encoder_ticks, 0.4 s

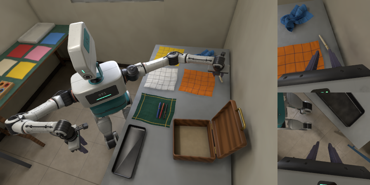R joints 125 47 -103 111 117 -94 -25, 394 -200 148, 0 0 -100, 100 -6 0, 40. L joints 75 91 -63 54 55 -97 94, 219 851 76, -25 40 -88, 71 70 11, 41. Torso joints 223. Base. Camera 880 101 1052, -62 11 -77, 35 93 -15
3473,2584,879,3306,3376,975,1766,40,2901,3088,1337,2665,2672,950,3118,41,223,0,0,2048

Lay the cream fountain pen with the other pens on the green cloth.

3473,2584,879,3306,3376,975,1765,40,2912,3034,1350,2574,2614,955,3123,41,223,0,0,2048
